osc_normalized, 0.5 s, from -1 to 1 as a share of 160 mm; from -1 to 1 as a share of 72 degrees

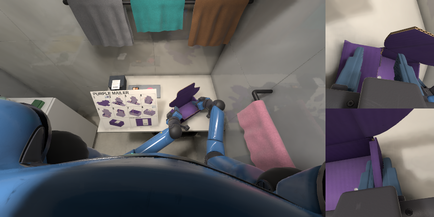R 598 -159 26, 50 46 -74, 68 -74 0, 13. L 463 -6 88, 81 7 -58, 52 -55 65, 50. Base. Camera 93 11 801, 47 7 -88, 15 -99 0

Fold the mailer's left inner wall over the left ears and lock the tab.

[0.000, 0.000, 0.000, 0.000, 0.000, 0.000, 0.92, 0.167, -0.174, -0.145, 0.294, 0.199, 0.024, -0.06, 0.000, 0.000, 0.000]
